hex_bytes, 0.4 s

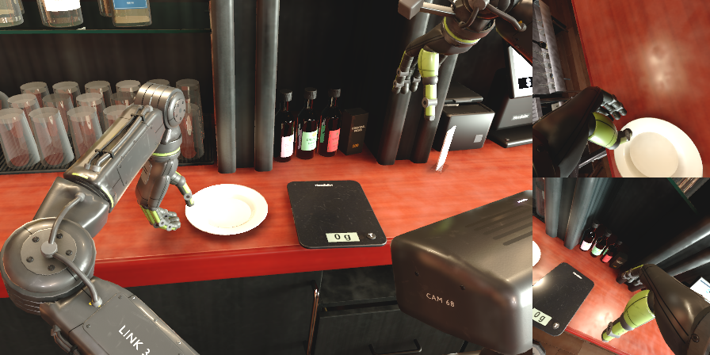R 264 262 659, 0 100 0, -14 0 99, 96, tips 15 -12 123, 21 106 124, 4 106 125, -13 107 122, -28 104 102. L -153 481 619, 48 84 25, 74 -54 40, 26, tips 15 -26 125, 21 -68 126, 4 -67 125, -12 -68 122, -27 -70 109. Camera 1628, 2 55 84, 100 -3 0

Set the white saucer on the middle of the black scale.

8008008008008008000008008008008008008008008008008008008008008008008207FD864800800800BAB800800800800800800800800800800800800800800800
